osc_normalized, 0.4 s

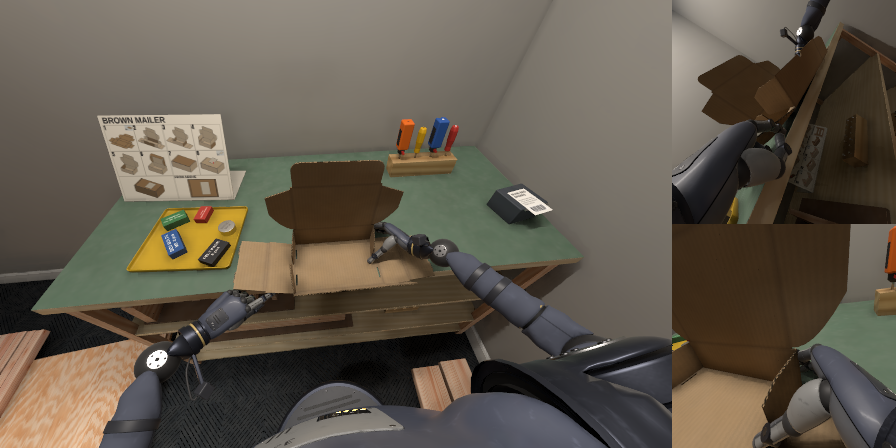R 514 -212 903, 17 78 -60, 98 -7 19, 96, tips 20 -12 123, 20 98 126, 4 106 126, -12 107 122, -28 104 102. L 412 144 869, 55 -34 -77, -27 79 -54, 0, tips 33 -78 94, 30 -108 122, 6 -40 64, -10 -38 59, -22 -38 55. Base. Head -13 49. Camera 123 -18 1475, 64 -15 -75, -23 -97 0

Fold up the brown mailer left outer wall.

[0.000, 0.000, 0.000, 0.000, 0.000, 0.000, -1.00, -0.012, -0.001, -0.007, 0.000, -0.007, 0.003, 0.000, 0.000, 0.000, 0.000, 0.000, 0.000, 0.000, 0.000, 0.000, 0.092, -0.097, 0.194, 0.087, 0.346, -0.485, 1.00, 0.000, 0.000, 0.000, 0.000, 0.000, 0.000, 0.000, 0.000, 0.000, 0.000, 0.000, 0.000, 0.000, 0.000, 0.000, 0.000, 0.000, 0.000, 0.000, 0.000]
